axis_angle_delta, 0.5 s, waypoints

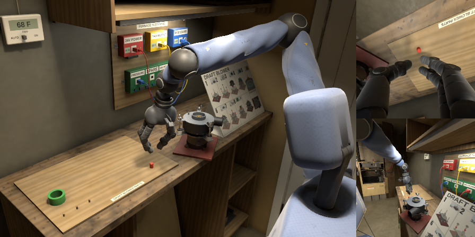R 647 -102 97, 21 -1 -98, 43 90 9, 17, tips 0 -21 177, 15 19 178, -15 19 178. Base. Camera -30 583 654, 58 -70 -42, -76 -65 4

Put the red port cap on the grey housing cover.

position: 0.1 1.4 -1.8; rotation: 0.92 -0.20 -0.33 0.7; thumb: 0.0 0.0 0.0; index: 0.0 -0.1 0.0; middle: 0.0 0.0 0.0
base: 0.0 0.0 0.0
